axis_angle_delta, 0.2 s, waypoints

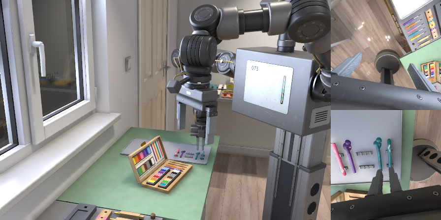R 75 -441 67, 0 0 -100, -80 60 0, 16. L 598 178 457, 0 0 -100, 0 -100 0, 110. Base. Camera 1089 809 756, -51 -81 -29, -85 53 2

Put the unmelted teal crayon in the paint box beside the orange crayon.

right position: -1.8 -0.5 -1.1; rotation: 0.00 0.00 -1.00 7.0
left position: 0.0 0.1 0.0
base: 0.0 0.0 0.0
